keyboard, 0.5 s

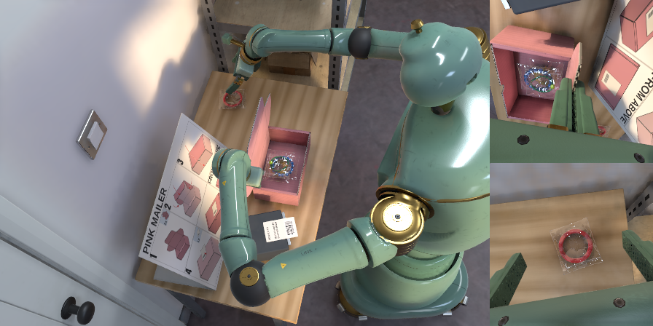R -190 1264 969, -52 85 10, 16 -2 99, 110. L -141 1221 571, 7 97 25, -96 0 27, 2. Base. Camera 2153, -11 88 45, 99 12 0

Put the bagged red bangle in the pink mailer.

R> f27 L> f1 s1 x2
